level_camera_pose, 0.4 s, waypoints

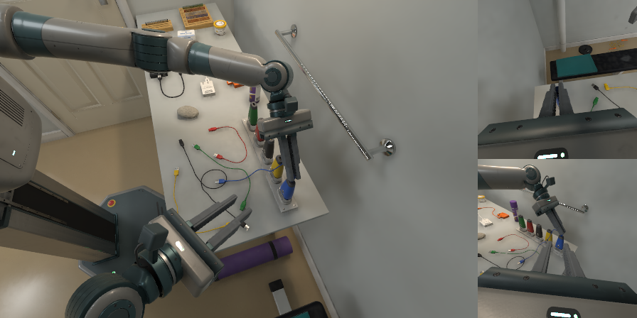R -4 439 142, 61 46 64, 72 0 -69, 30. L 145 535 264, 22 71 -67, -95 0 -31, 8. Camera 697, 0 86 51, 100 1 0
R499610286561546564572500431030 L536634316522571433405500469008

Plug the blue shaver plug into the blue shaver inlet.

R499610285561547563572500431030 L536638316521571433405500470000
